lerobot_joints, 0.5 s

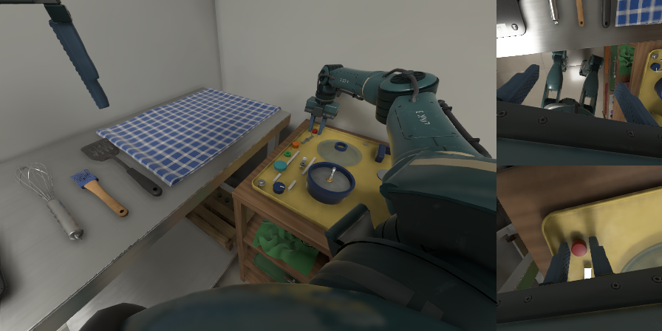R joints 100 62 -118 39 -71 82 -134, 470 -641 796, 1 0 -100, -95 -31 -1, 29. L joints 142 18 -100 89 139 -98 70, 351 34 1108, 0 0 -100, 0 -100 0, 110. Torso joints 247. Base. Head -35 42. Camera 98 -48 1182, 61 -43 -67, -57 -82 0
{"right_j1.pos": 100.1, "right_j2.pos": 62.2, "right_j3.pos": -118.3, "right_j4.pos": 38.7, "right_j5.pos": -71.5, "right_j6.pos": 81.6, "right_j7.pos": -134.3, "right_grip.pos": 26, "left_j1.pos": 141.9, "left_j2.pos": 17.9, "left_j3.pos": -100.1, "left_j4.pos": 88.7, "left_j5.pos": 139.0, "left_j6.pos": -98.4, "left_j7.pos": 70.1, "left_grip.pos": 100, "t1.pos": 247.1, "forward.pos": 0.0, "left.pos": 0.0, "turn_left.pos": 0.0, "pan.pos": -34.9, "tilt.pos": 42.0}

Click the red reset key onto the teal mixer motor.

{"right_j1.pos": 100.5, "right_j2.pos": 62.3, "right_j3.pos": -118.3, "right_j4.pos": 39.1, "right_j5.pos": -71.8, "right_j6.pos": 81.8, "right_j7.pos": -134.0, "right_grip.pos": 10, "left_j1.pos": 141.9, "left_j2.pos": 17.9, "left_j3.pos": -100.1, "left_j4.pos": 88.7, "left_j5.pos": 139.0, "left_j6.pos": -98.5, "left_j7.pos": 70.1, "left_grip.pos": 100, "t1.pos": 247.0, "forward.pos": -0.2, "left.pos": -0.1, "turn_left.pos": 0.0, "pan.pos": -34.9, "tilt.pos": 42.0}
